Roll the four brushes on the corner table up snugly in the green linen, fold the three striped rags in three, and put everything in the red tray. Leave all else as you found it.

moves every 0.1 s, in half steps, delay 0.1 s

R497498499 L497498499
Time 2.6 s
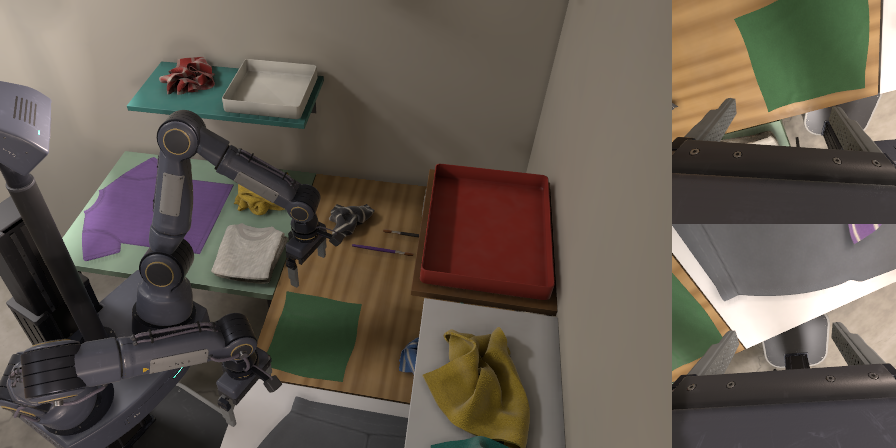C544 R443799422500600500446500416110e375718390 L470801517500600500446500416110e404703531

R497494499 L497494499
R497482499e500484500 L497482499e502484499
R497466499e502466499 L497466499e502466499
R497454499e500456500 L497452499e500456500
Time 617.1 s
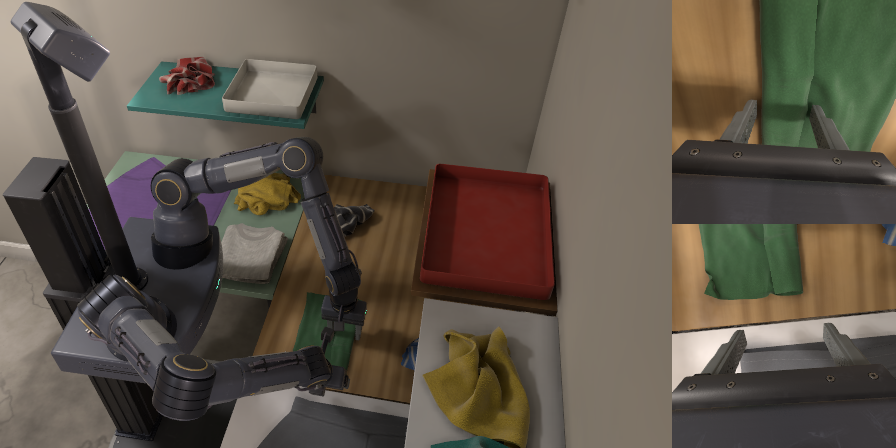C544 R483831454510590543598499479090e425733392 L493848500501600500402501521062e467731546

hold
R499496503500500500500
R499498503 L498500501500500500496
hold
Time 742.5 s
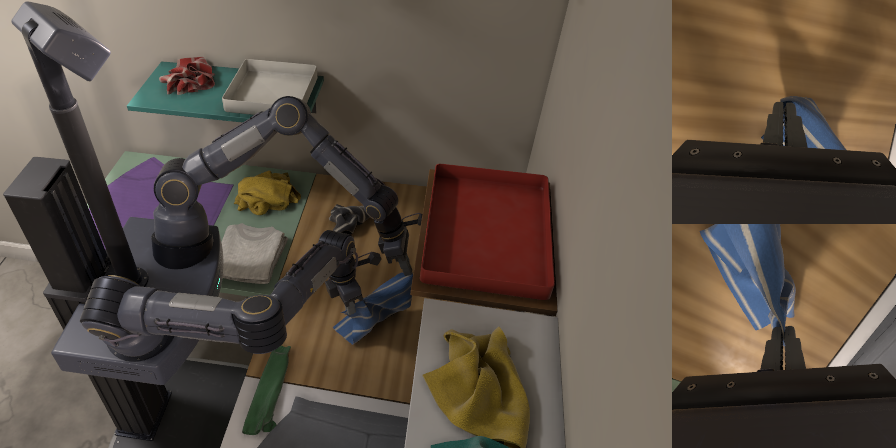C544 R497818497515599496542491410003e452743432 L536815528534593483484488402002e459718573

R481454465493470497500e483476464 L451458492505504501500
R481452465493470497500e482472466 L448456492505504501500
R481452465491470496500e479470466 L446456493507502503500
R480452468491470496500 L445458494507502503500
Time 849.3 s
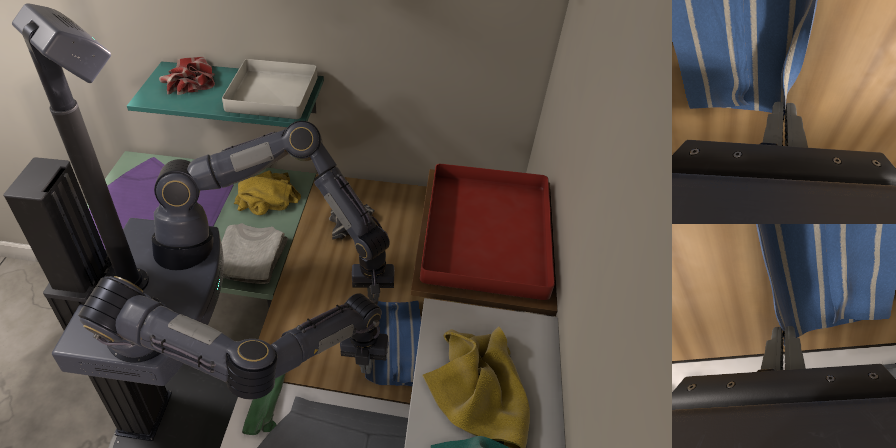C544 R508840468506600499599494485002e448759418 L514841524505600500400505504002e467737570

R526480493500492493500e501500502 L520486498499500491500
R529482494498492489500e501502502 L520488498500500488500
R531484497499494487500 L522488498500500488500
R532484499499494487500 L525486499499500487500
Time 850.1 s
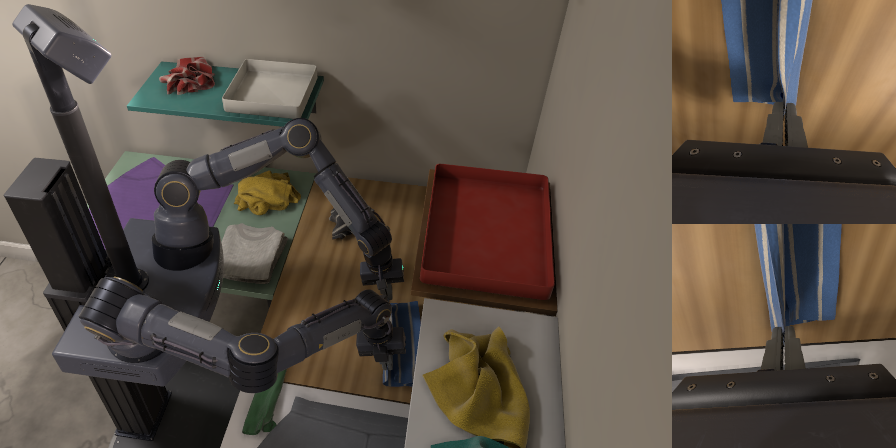C544 R521834466520598499598480495002e449757420 L524837524520598499402520504002e466734569

R536506497499500487500 L524504497500500488500
R534510498499500487500 L525508499500500488500
R529512498499500487500e505522511 L523510500499500487500e505510492
R527512498499500487500 L521510499499500487500e505510492
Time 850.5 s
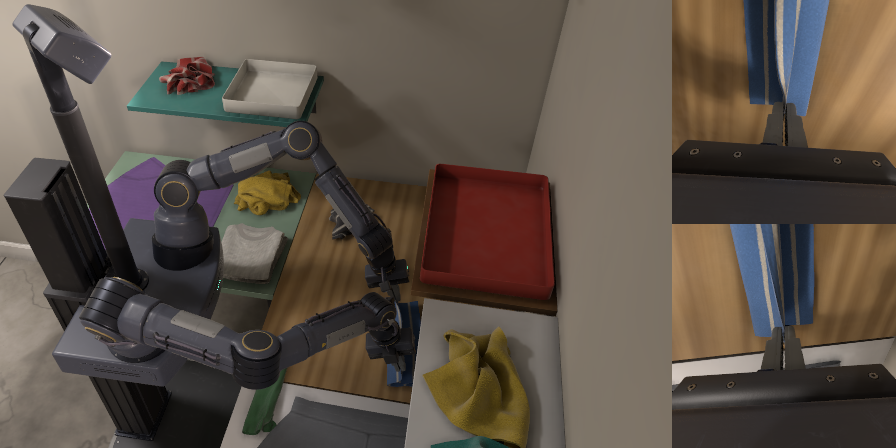C544 R529835466529596499596471496002e450759422 L530838523529596499404529504002e467735567

R522514498501500490500 L516510500500500488500
R518516499500500493500 L512512497499500491500
R516518500500500493500 L509512499499500494500
R513520499500500493500 L509514499500500496500
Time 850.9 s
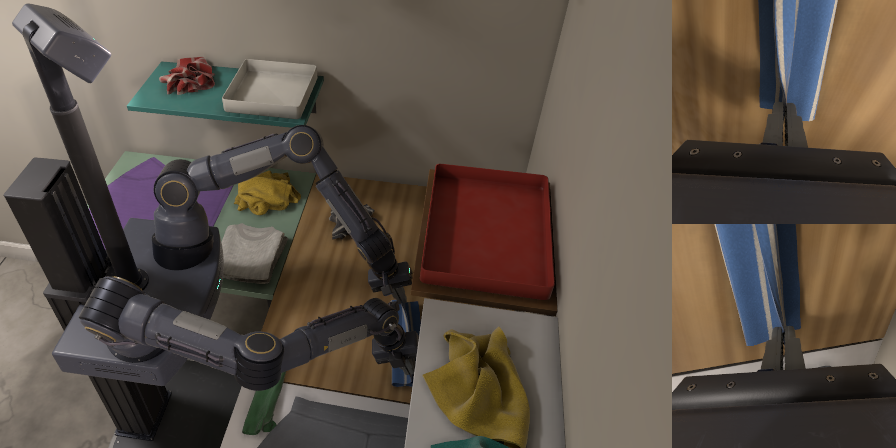C544 R535839466536593499593464496002e451762424 L534841523536593498407536504002e467736565

R512518500499500494500 L509514499501500495500
R511518498499500494500 L508514498500500493500
R509516499499500494500 L504512500500500493500
R507514500500500493500 L504510500499500494500
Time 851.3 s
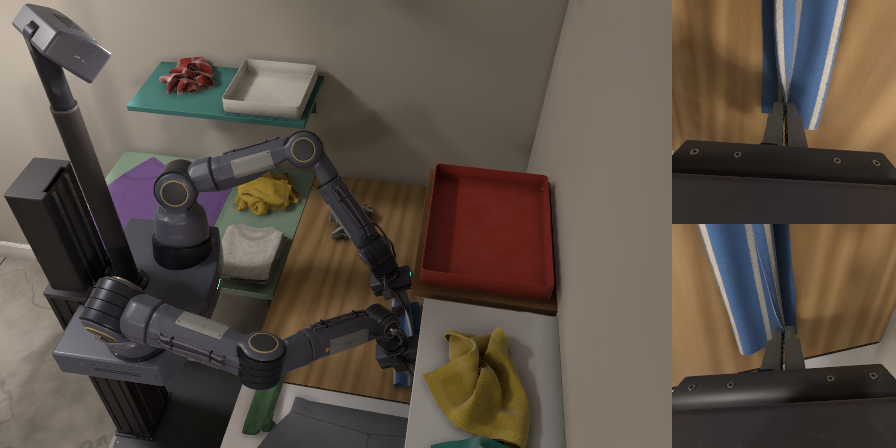C544 R538843466540592498592460496002e451765426 L536844523540592498408540504002e468738563

R504506500
hold
hold
hold
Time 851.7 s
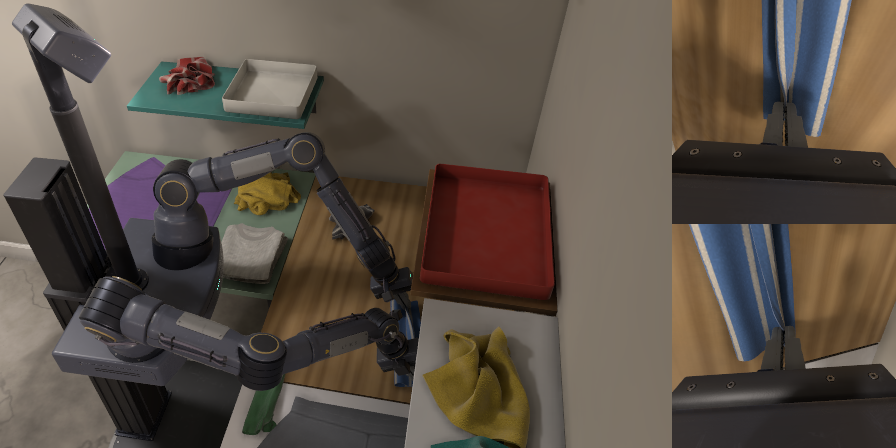C544 R539845465543590498590457496002e451767426 L537846523542590498410543504002e469739562

hold
R496500500 L494500501
R494500501 L492498502
L491496501
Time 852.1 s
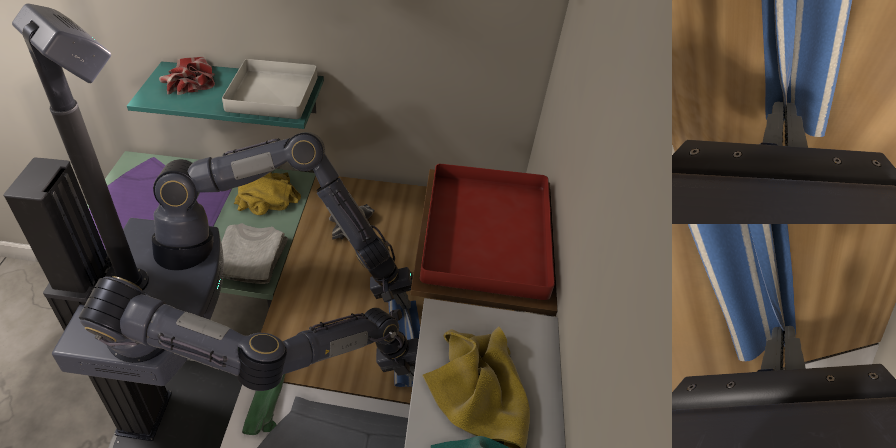C544 R539845465543590498590457496002e451767426 L536846523542591498409542504002e469739562

R496498500500500500510 L493496500500500500510
R497498499500500500507 L497496499500500500507
R502496499500500500516 L503496501500500500515
R506494499 L504494500
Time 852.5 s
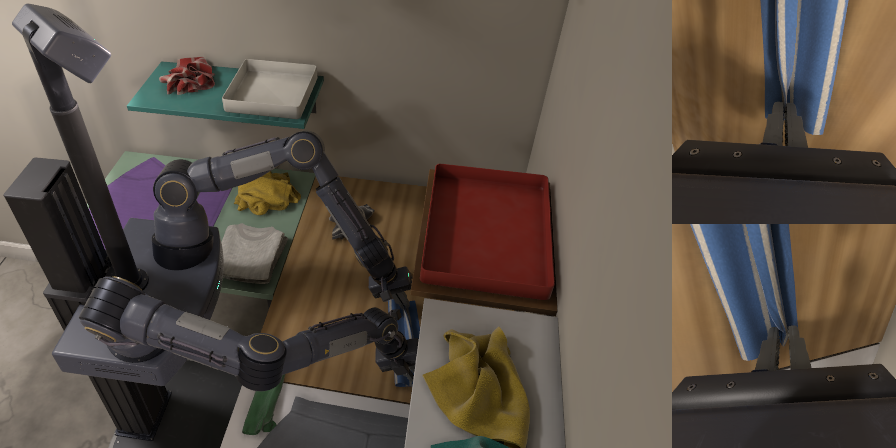C544 R539845465543590498590457496012e451766426 L536845523542591498409542504006e468738562

R505494501 L504494500
hold
L500498500
R502498499499500498500 L503498498
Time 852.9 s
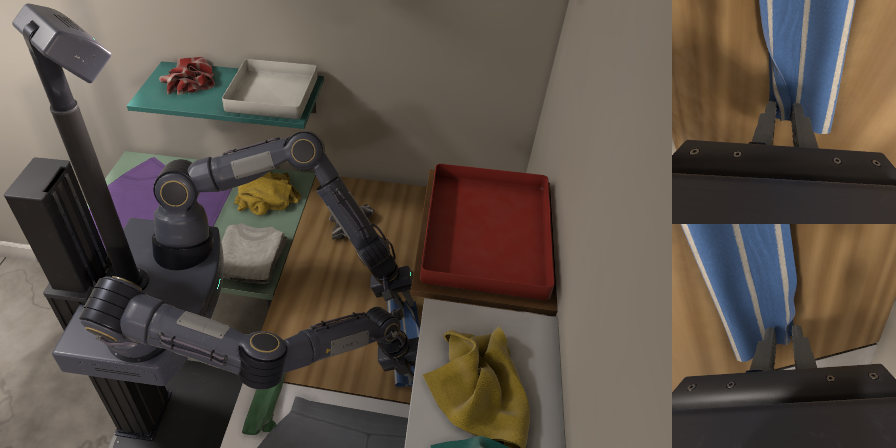C544 R540845466542591498590457496018e452766427 L537845523542591498409542504017e468738563

R503498498500500496500 L509498499501500497500
R507498500500500496500 L513496499
R511496498500500496500 L518496499501500497500
R512496500500500496500 L521496499
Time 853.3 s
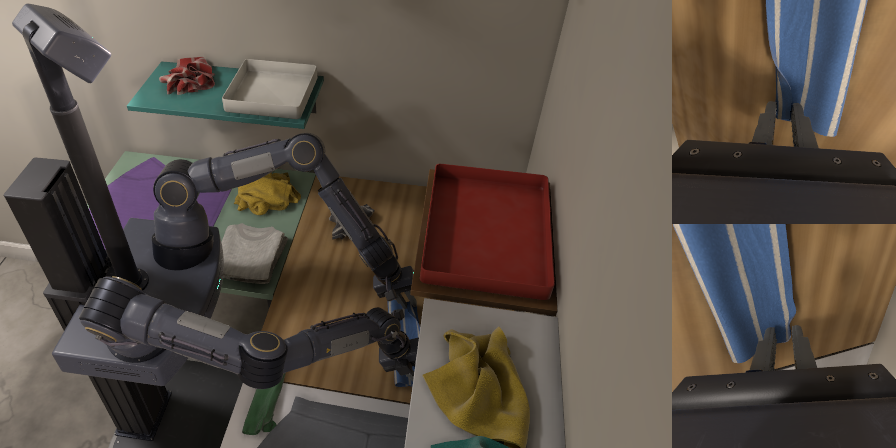C544 R541844465545589498589455496018e452766427 L540844523543590498410543504017e469739562

R511496498500500496500 L521496499501500497500
R509496499501500495500 L518494499500500496500
R506494499501500495500 L511492498
R502490499500500496500 L504488500
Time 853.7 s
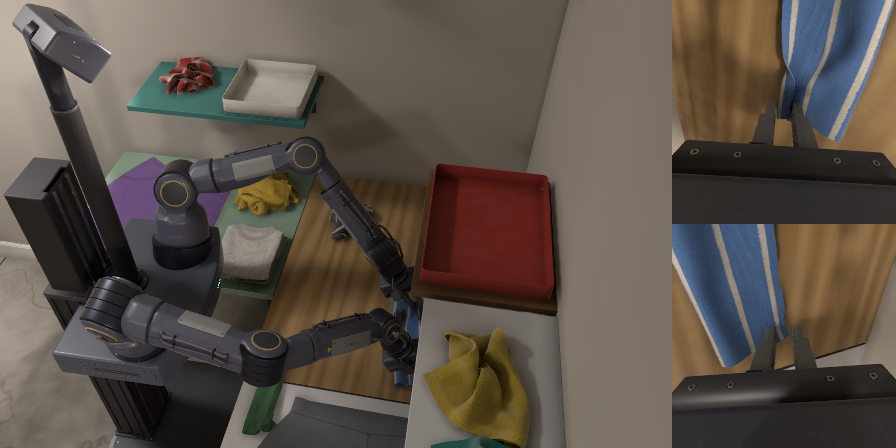C544 R544844465548588498588452496018e452767428 L544844523545589498411545504017e469741561

R500486500499500498503 L500486500500500500503
R497480499 L498480501
R497474499e501496497 L497476499499500498504
R497470499 L497474499
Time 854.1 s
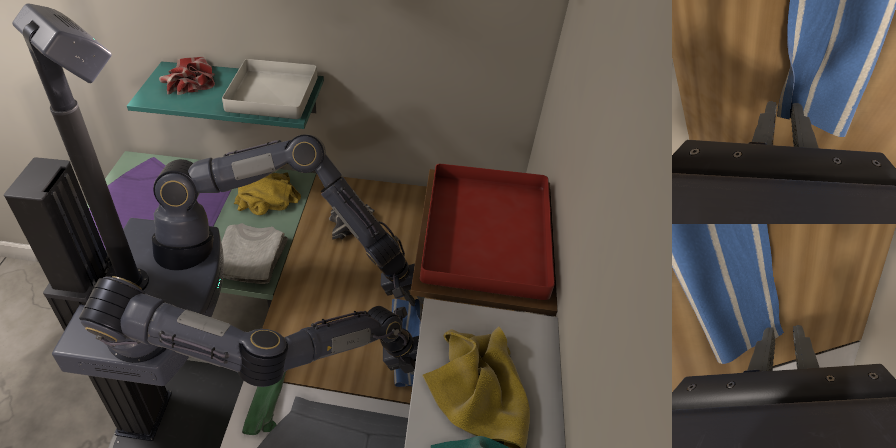C544 R544841465549587498587451496021e452765428 L545841523545589498411545504017e469740562

R496470500500500500503 L497474499500500500504
R489468502500500504500 L491468501500500504500
R482464501502500511500 L481464500501500509500
R469458500501500513500 L471460502502500511500
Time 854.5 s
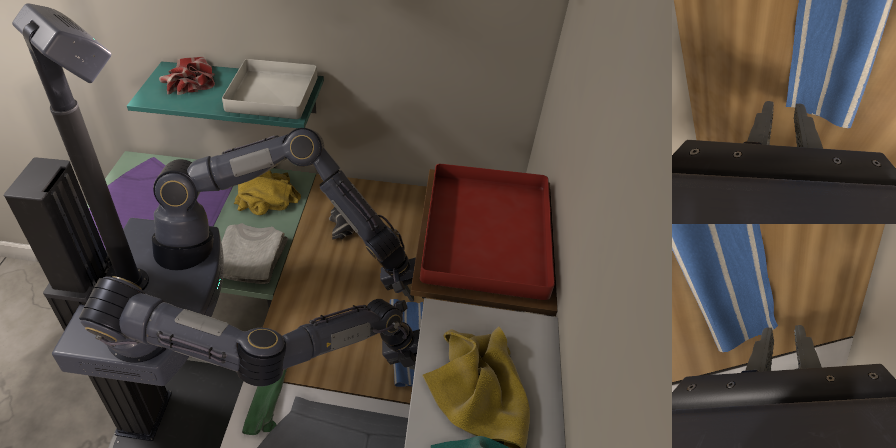C544 R543834465547588498588453496024e452762426 L543835523544590498410544504024e468736563

R457456503501500513504 L463458501502500511504e489474521
R452456501500500512500 L459456502500500512500
R449458501500500512500e490476476 L457456503500500512500
R453462500499500514500 L459460502502500511500
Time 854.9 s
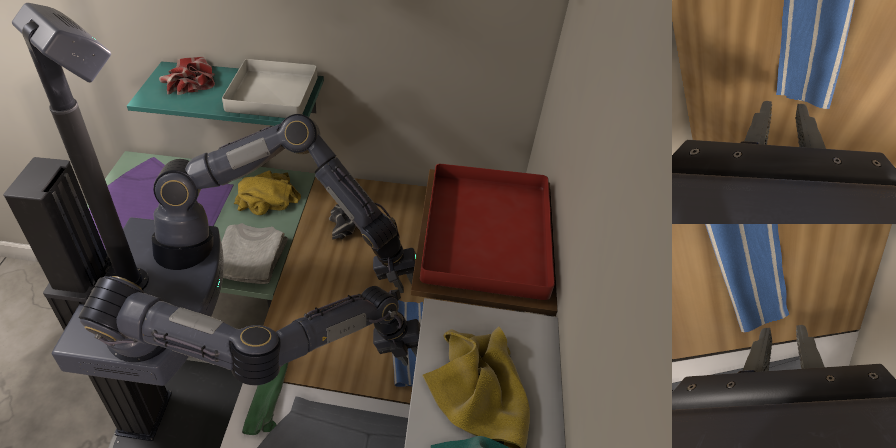C544 R535825466538592498592462496028e450755422 L536826523536593498407536504028e465730567

R461468501501500513500 L466466502501500509500
R478480502 L481480500
R491492501499500503500 L491492501499500503503
L497500499
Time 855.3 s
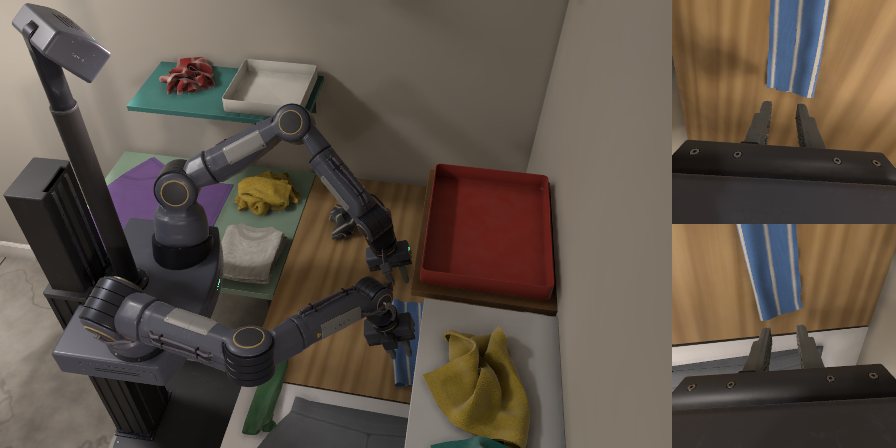C544 R528820466532595499595468496028e449751419 L530820523532595499405532504028e462724570

hold
hold
hold
hold
R485492483505512501503 L491494505501502502500
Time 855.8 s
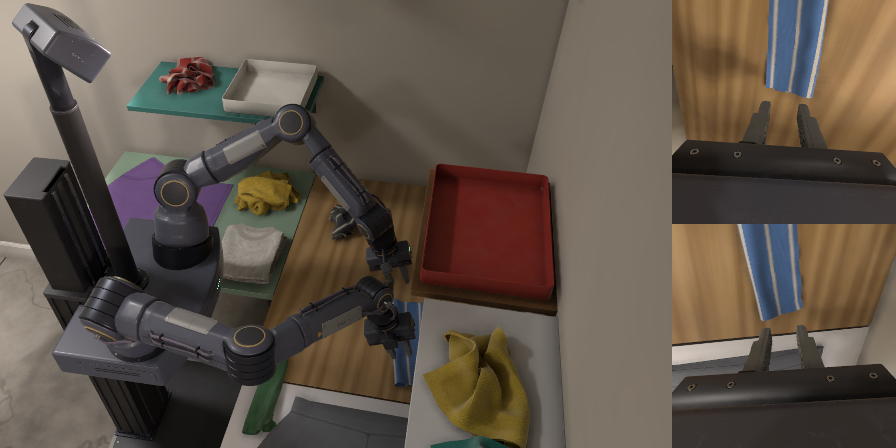C544 R528820466531595498595469496028e449750419 L531820523531595498405531504031e462724570

R469486465508526502505 L487492510501504502500
R459480452509532504500 L482488513501506502500
R457478449509532504500 L482486513501508502500
R454476444509532504500e465486446 L482486516499506503500
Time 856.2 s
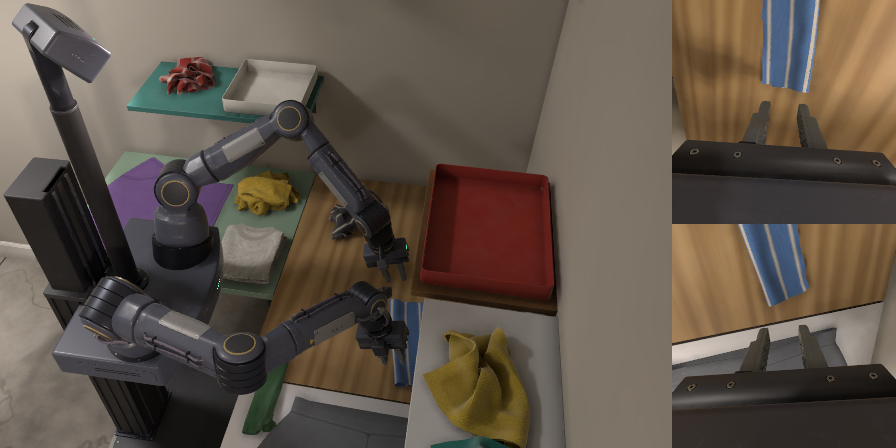C544 R522818459529596498593471477033e445747413 L528819525530595498405530508031e461723572

R450476441509532504500 L481486519499506503500
R447474436509532504500 L479484520499506503500
R446474434509532504504 L478484518501506502500
R446476434509530504500e447480448 L477486521502506503500
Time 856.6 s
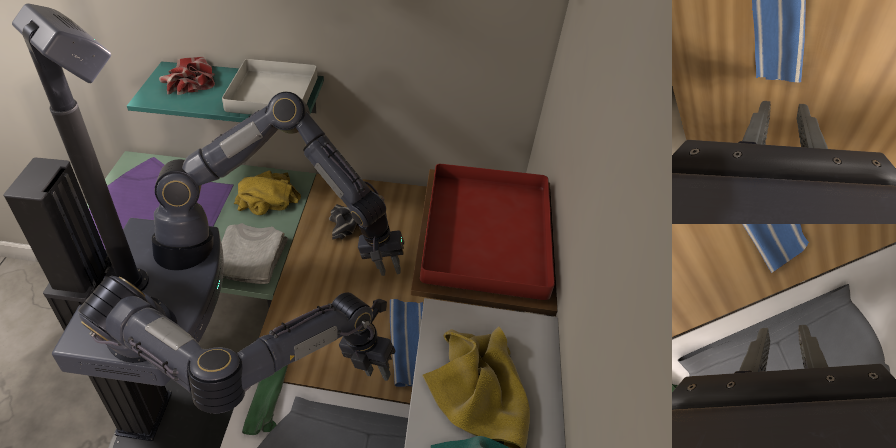C544 R512812445527596498585475454033e437743401 L524816529528596496405528512031e458720576

R446478434509530504505e447486451 L479486520500508504500
R448482433509532504500 L482486520499506503500
R447484432509532504500 L481486519501506502500
R450488432509530504500 L484488517501506502500
